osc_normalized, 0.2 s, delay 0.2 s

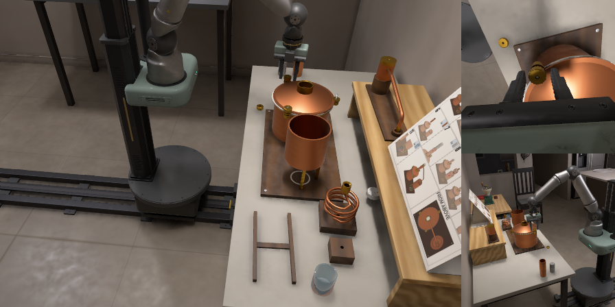R 523 -106 886, 0 0 -100, 99 -15 0, 39. Base. Camera 431 -1342 1596, -7 74 -67, 99 10 1

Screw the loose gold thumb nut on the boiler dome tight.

[-0.001, 0.001, 0.001, -0.002, -0.001, 0.477, 0.28, 0.000, 0.000, 0.000]
